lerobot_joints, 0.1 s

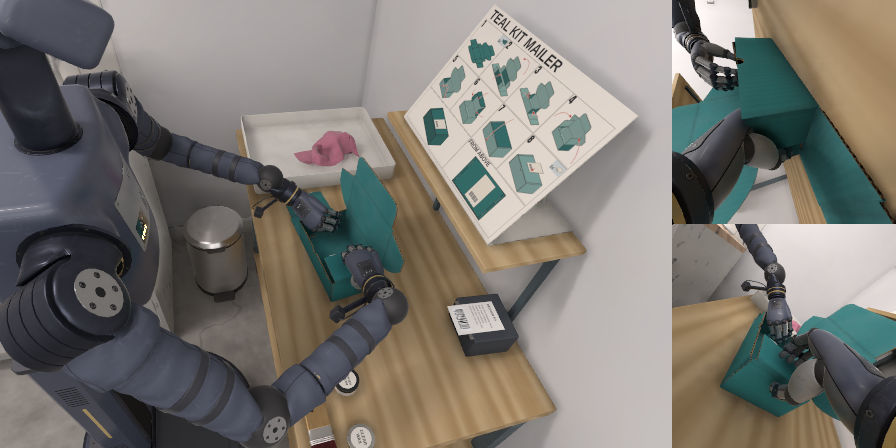R joints 36 16 -40 73 93 -64 -83, 533 20 87, 11 47 -88, -13 88 45, 41, tips 15 19 124, 21 75 125, 4 74 125, -12 75 122, -28 76 109. L joints 5 42 -29 100 52 -23 -79, 542 227 31, 78 14 -61, -17 99 0, 0, tips 13 -38 124, 20 -50 126, 4 -52 124, -13 -51 122, -29 -50 109. Torso joints 782. Base. Camera 258 -550 920, 24 64 -73, 96 -27 9
{"right_j1.pos": 35.7, "right_j2.pos": 16.5, "right_j3.pos": -39.8, "right_j4.pos": 72.6, "right_j5.pos": 93.2, "right_j6.pos": -64.3, "right_j7.pos": -82.7, "right_grip.pos": 43, "right_thumb_x.pos": 15.3, "right_thumb_y.pos": 18.8, "right_thumb_z.pos": 124.2, "right_index_x.pos": 21.1, "right_index_y.pos": 75.5, "right_index_z.pos": 125.3, "right_middle_x.pos": 4.2, "right_middle_y.pos": 74.4, "right_middle_z.pos": 125.2, "right_ring_x.pos": -12.3, "right_ring_y.pos": 74.9, "right_ring_z.pos": 122.0, "right_little_x.pos": -27.7, "right_little_y.pos": 76.4, "right_little_z.pos": 108.9, "left_j1.pos": 4.9, "left_j2.pos": 42.1, "left_j3.pos": -28.9, "left_j4.pos": 100.0, "left_j5.pos": 51.7, "left_j6.pos": -23.4, "left_j7.pos": -79.3, "left_grip.pos": 0, "left_thumb_x.pos": 13.5, "left_thumb_y.pos": -37.9, "left_thumb_z.pos": 124.4, "left_index_x.pos": 20.2, "left_index_y.pos": -50.3, "left_index_z.pos": 125.6, "left_middle_x.pos": 3.8, "left_middle_y.pos": -51.9, "left_middle_z.pos": 124.2, "left_ring_x.pos": -12.9, "left_ring_y.pos": -51.0, "left_ring_z.pos": 121.5, "left_little_x.pos": -28.7, "left_little_y.pos": -50.1, "left_little_z.pos": 109.5, "t1.pos": 782.1, "forward.pos": 0.0, "left.pos": 0.0, "turn_left.pos": 0.0}

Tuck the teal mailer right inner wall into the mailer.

{"right_j1.pos": 33.8, "right_j2.pos": 16.7, "right_j3.pos": -41.0, "right_j4.pos": 75.0, "right_j5.pos": 87.1, "right_j6.pos": -57.8, "right_j7.pos": -84.1, "right_grip.pos": 42, "right_thumb_x.pos": 15.4, "right_thumb_y.pos": 19.6, "right_thumb_z.pos": 124.1, "right_index_x.pos": 21.0, "right_index_y.pos": 74.1, "right_index_z.pos": 125.3, "right_middle_x.pos": 4.2, "right_middle_y.pos": 74.9, "right_middle_z.pos": 125.1, "right_ring_x.pos": -12.3, "right_ring_y.pos": 75.6, "right_ring_z.pos": 121.9, "right_little_x.pos": -27.7, "right_little_y.pos": 76.4, "right_little_z.pos": 108.9, "left_j1.pos": 5.4, "left_j2.pos": 42.3, "left_j3.pos": -30.5, "left_j4.pos": 97.9, "left_j5.pos": 53.3, "left_j6.pos": -20.3, "left_j7.pos": -81.8, "left_grip.pos": 0, "left_thumb_x.pos": 17.3, "left_thumb_y.pos": -56.7, "left_thumb_z.pos": 117.7, "left_index_x.pos": 20.0, "left_index_y.pos": -38.3, "left_index_z.pos": 120.6, "left_middle_x.pos": 3.9, "left_middle_y.pos": -50.4, "left_middle_z.pos": 123.5, "left_ring_x.pos": -11.9, "left_ring_y.pos": -48.8, "left_ring_z.pos": 120.5, "left_little_x.pos": -26.8, "left_little_y.pos": -48.3, "left_little_z.pos": 108.4, "t1.pos": 781.5, "forward.pos": 0.0, "left.pos": 0.0, "turn_left.pos": 0.0}
